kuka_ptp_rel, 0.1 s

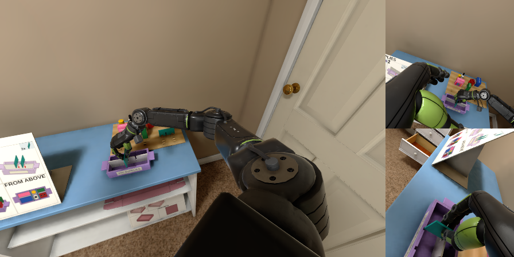R joints 59 41 -66 70 95 -50 -39, 586 -199 854, 1 9 -100, 60 80 8, 0, tips 15 39 124, 23 53 125, 7 53 125, -11 42 56, -22 42 51. L joints 99 38 -39 97 95 -90 82, 440 82 1376, -12 -77 -62, -99 7 11, 96, tips 15 12 123, 21 -106 124, 4 -106 125, -13 -107 122, -28 -104 102. Torso joints 442. Base. Head -50 43. Camera 77 -64 1417, 47 -57 -68, -77 -64 0

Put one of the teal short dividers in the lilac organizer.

R: PTP_REL {A1 -0.10, A2 -0.17, A3 0.09, A4 -0.47, A5 0.15, A6 -0.01, A7 -0.44}
